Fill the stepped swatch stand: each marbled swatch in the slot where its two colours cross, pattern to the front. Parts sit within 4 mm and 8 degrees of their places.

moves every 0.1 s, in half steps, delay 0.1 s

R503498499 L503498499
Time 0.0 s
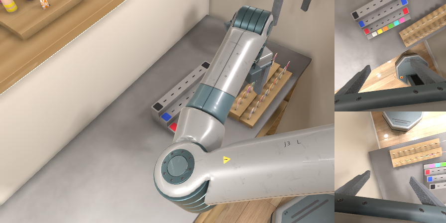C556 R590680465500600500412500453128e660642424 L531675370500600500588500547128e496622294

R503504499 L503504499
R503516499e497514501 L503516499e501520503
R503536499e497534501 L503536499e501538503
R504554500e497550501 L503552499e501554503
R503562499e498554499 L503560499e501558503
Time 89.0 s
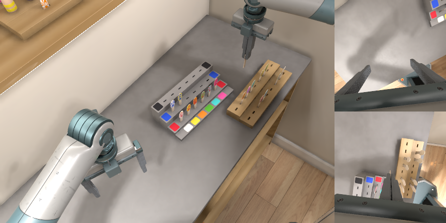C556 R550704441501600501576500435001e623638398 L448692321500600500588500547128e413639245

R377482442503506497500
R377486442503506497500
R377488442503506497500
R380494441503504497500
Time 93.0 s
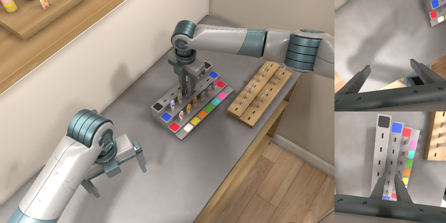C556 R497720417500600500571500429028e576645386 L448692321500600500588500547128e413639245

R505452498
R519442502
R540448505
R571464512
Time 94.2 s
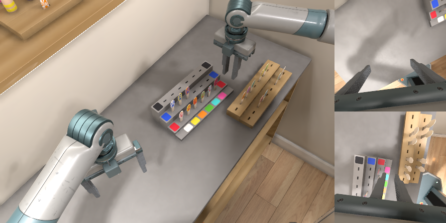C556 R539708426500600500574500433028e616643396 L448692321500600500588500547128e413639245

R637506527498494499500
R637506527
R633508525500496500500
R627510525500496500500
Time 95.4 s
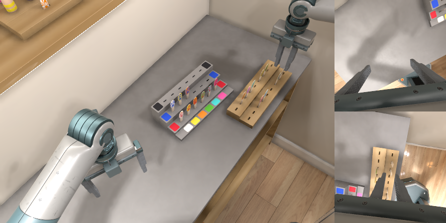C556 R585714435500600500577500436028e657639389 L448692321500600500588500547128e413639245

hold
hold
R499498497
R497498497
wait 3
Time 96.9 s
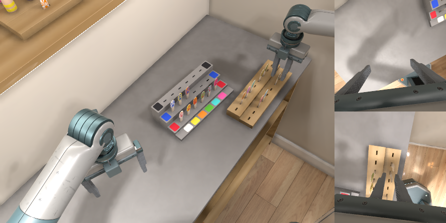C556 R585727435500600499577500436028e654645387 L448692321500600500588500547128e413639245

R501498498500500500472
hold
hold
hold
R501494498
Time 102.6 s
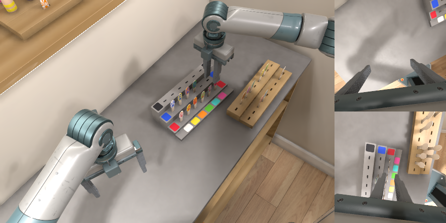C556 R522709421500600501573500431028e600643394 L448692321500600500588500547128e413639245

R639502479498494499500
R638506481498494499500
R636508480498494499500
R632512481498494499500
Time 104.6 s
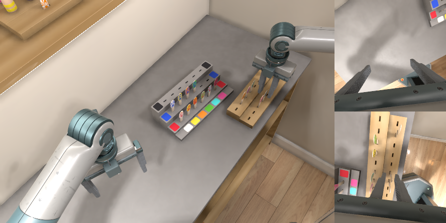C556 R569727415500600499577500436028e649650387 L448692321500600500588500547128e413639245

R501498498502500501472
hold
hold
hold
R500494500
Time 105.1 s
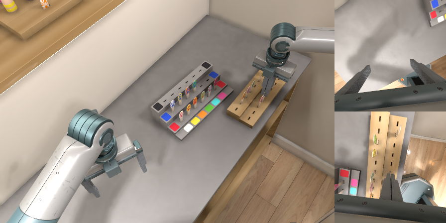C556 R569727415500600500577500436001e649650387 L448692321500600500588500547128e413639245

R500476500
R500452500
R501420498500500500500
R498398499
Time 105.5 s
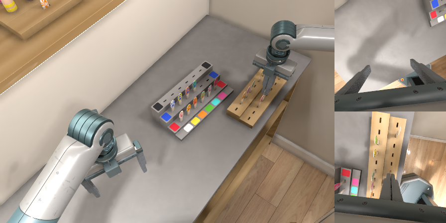C556 R569724415500600500577500436001e649649387 L448692321500600500588500547128e413639245

R483388503
R464392508
R433412516501502498500
R406434523502504496500
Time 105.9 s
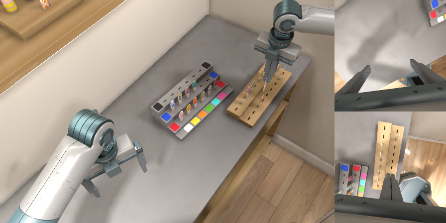C556 R566706416500600500577500436001e648642391 L448692321500600500588500547128e413639245

R385458527502506495500
R378474528504506495500
R375490529506506496500
R375502529506506496500
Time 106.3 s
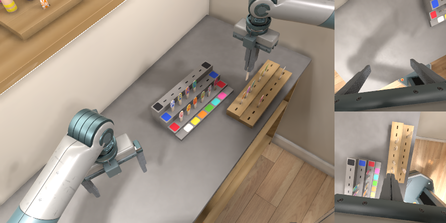C556 R548697421502600501575499434001e628639397 L448692321500600500588500547128e413639245

R375514529506506496500
R379524531505506498500
R388534528507506499500
R403542526507506499500
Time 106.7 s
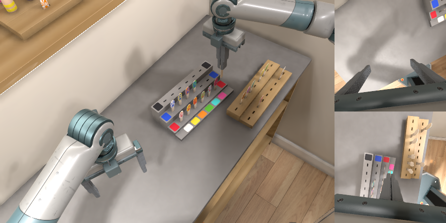C556 R525699426505600503573498431001e603638397 L448692321500600500588500547128e413639245

R428546518
R456542511
R481528507
R497514503
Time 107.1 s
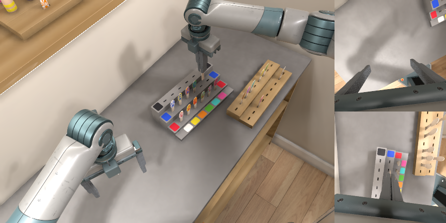C556 R510706430507600505571499429001e585638393 L448692321500600500588500547128e413639245

hold
hold
hold
hold
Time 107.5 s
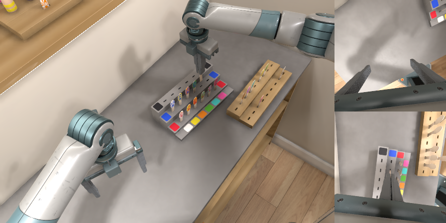C556 R510708430506600506571500430001e584638392 L448692321500600500588500547128e413639245

hold
R504498500
hold
R504498500
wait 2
R503516497
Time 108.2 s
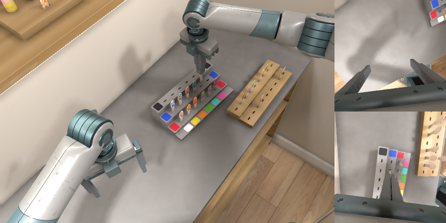C556 R510708431506600506571500430001e584638392 L448692321500600500588500547128e413639245

R504534495
R504544495e487512490
R503540497
R504530500497500503500
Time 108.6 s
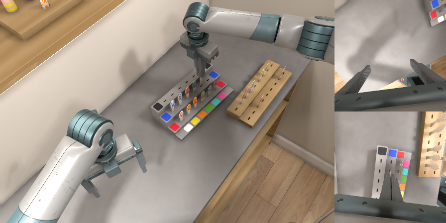C556 R510713430506600506571500429001e584640391 L448692321500600500588500547128e413639245

R505524502492500507500
R507520503491500511500
R507520503491500511500
hold
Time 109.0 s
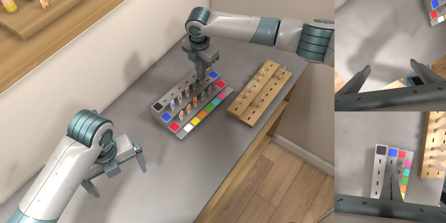C556 R510718431503600502571500429001e584642391 L448692321500600500588500547128e413639245

hold
hold
hold
hold
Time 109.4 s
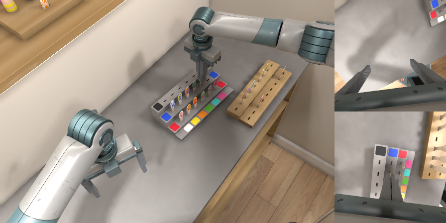C556 R511720431500600500571500430001e586643390 L448692321500600500588500547128e413639245

hold
hold
R502500496
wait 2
R503500497500500500527
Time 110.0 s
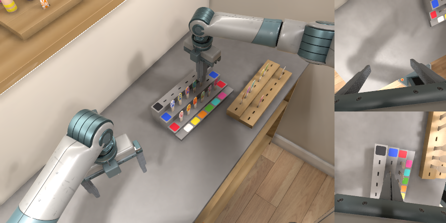C556 R511720431500600500571500430001e586643390 L448692321500600500588500547128e413639245

hold
hold
R503496499
R503484499
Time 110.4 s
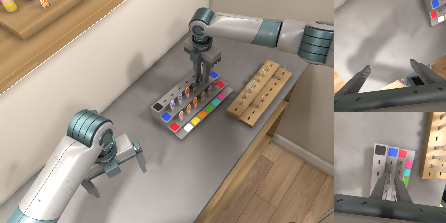C556 R511720431500600500571500430028e586643390 L448692321500600500588500547128e413639245

R503464499
R507448499
R515444496
R535452490500498500500
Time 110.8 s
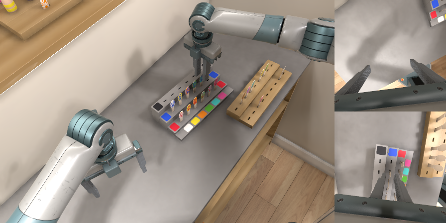C556 R511715431500600500571500430028e587641391 L448692321500600500588500547128e413639245

R562464480500496500500
R588478472497494501500
R607490467497492501500
R617498465498492499500
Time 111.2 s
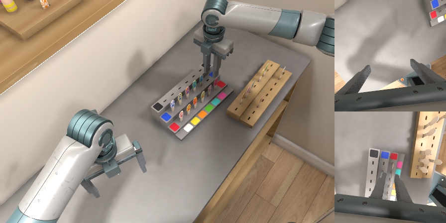C556 R521709427500600500573500431028e598642395 L448692321500600500588500547128e413639245

R618504463498492499500
R613510463498492499500
R606514465498494499500e606506493
R588518470498496499500
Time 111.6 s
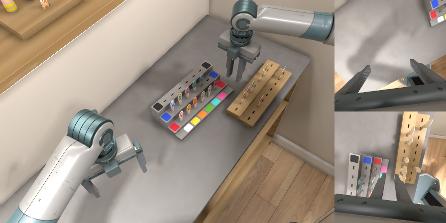C556 R541710421500600500576500435028e620645395 L448692321500600500588500547128e413639245

R565522477498496499500
R540518485
R520512494
hold
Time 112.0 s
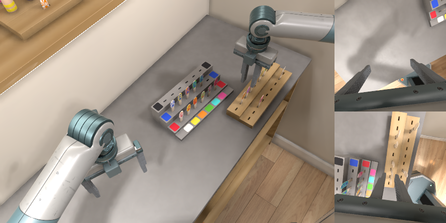C556 R552713418500600500577500437028e633646393 L448692321500600500588500547128e413639245

hold
hold
R501518498
R501540498
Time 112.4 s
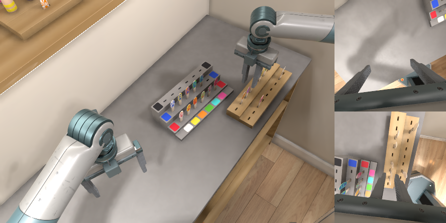C556 R553714418500600499577500437028e634646393 L448692321500600500588500547128e413639245

R502554496
R501550498
R503532499
hold
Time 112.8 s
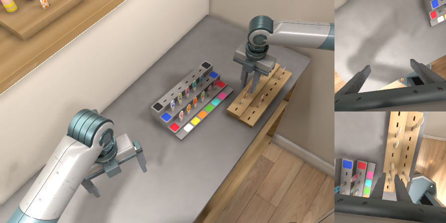C556 R552722418500600499577499437028e633649391 L448692321500600500588500547128e413639245

hold
hold
R501498498500500500472
hold
hold
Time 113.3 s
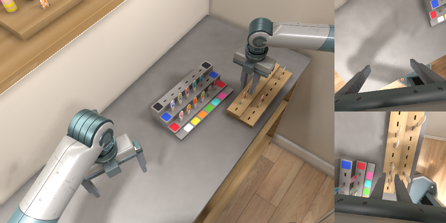C556 R553723418500600499577500437028e633650391 L448692321500600500588500547128e413639245

hold
R503496499
R503478499
R500456500
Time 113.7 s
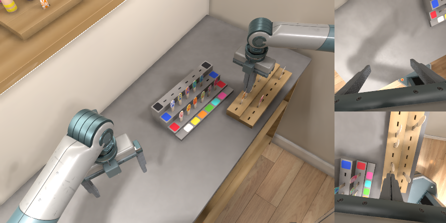C556 R552723418500600499577499437001e633650391 L448692321500600500588500547128e413639245

R492438503
R480430511
R456430524503502499500
R433432537503504499500
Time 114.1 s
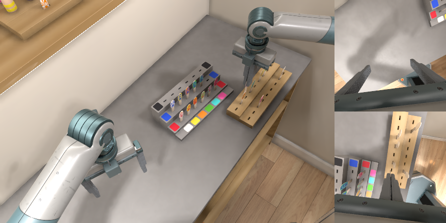C556 R550713419500600500577500437001e632646393 L448692321500600500588500547128e413639245

R413438546503506497500
R404446553504508495500
R398458555507508494500
R398472555507508494500
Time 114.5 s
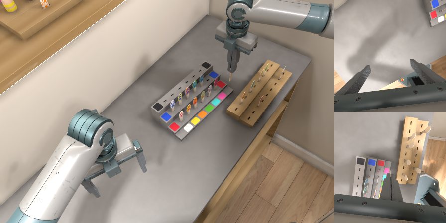C556 R535703427502600501575499434001e617641397 L448692321500600500588500547128e413639245

R408496548509508495500
R424518542508508497500
R451538526
R476542515504504500500
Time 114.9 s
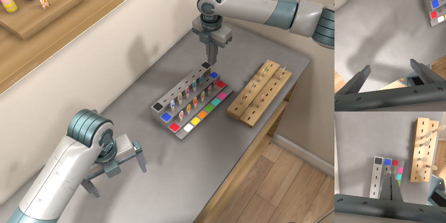C556 R519703436506600504572499430001e595636396 L448692321500600500588500547128e413639245

R493532506
R501516503
hold
hold
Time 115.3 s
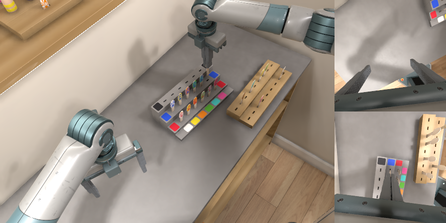C556 R517708437506600506571500429001e589637394 L448692321500600500588500547128e413639245

hold
R503518497
R503536497
R504546495
R503538497
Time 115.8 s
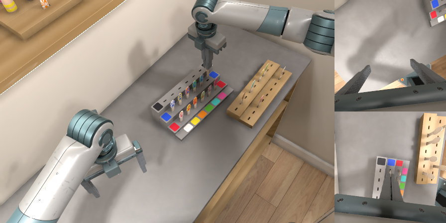C556 R517711437506600506571500429001e589638394 L448692321500600500588500547128e413639245

R503530499497500503500
R505524502492500507500
R507520503491500509500
R507518503491500509500
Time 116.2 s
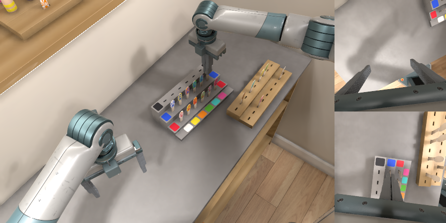C556 R517717437505600504571499429001e588641392 L448692321500600500588500547128e413639245

R506512501495500506500
hold
hold
hold
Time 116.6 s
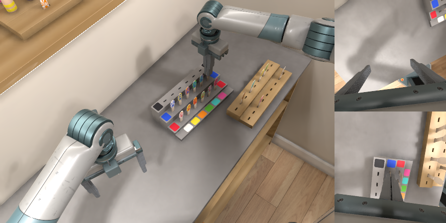C556 R518720438500600500571500429001e589642392 L448692321500600500588500547128e413639245

R503498499500500500527
hold
hold
hold
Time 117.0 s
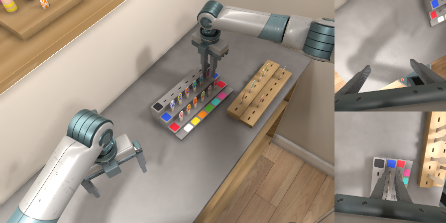C556 R518720438500600500571500429028e589642392 L448692321500600500588500547128e413639245

R503494499
R503476497
R505454498
R514444498
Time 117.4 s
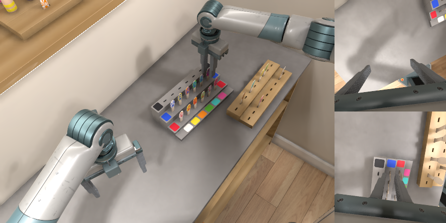C556 R518719438500600500571500429028e589642392 L448692321500600500588500547128e413639245

R530446501
R563460502500498500500e563486520
R592474505500496500500
R617486505
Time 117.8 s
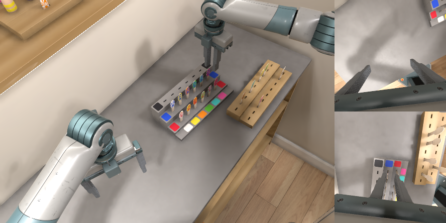C556 R522710438500600500571500429028e596639395 L448692321500600500588500547128e413639245

R627492505497496501500
R632494505497494501500
R632498505
R632502505500494500500
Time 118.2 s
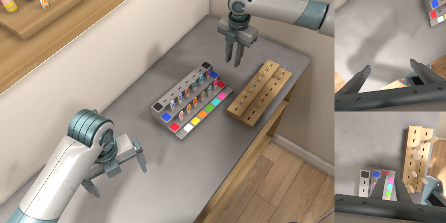C556 R543708439500600500573500432028e618640397 L448692321500600500588500547128e413639245

R630504504500494500500
R632506505498494499500
R630508504498494499500
R623510505
